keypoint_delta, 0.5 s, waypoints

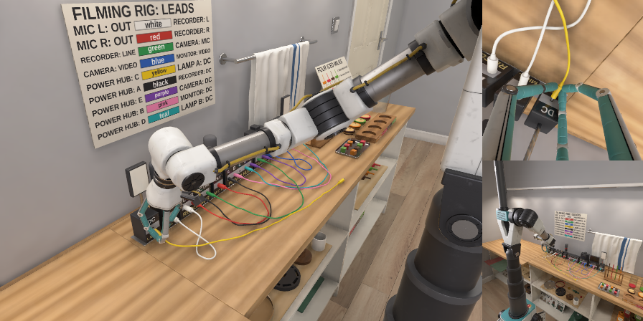R -219 565 661, -25 95 19, -60 0 -80, 4, tips 0 -16 198, 4 2 199, -4 2 199. Base. Camera 600, 0 46 89, 100 0 0

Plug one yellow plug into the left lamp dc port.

R500495500503499510491499494t500514495i480489490m519488490 B500500500
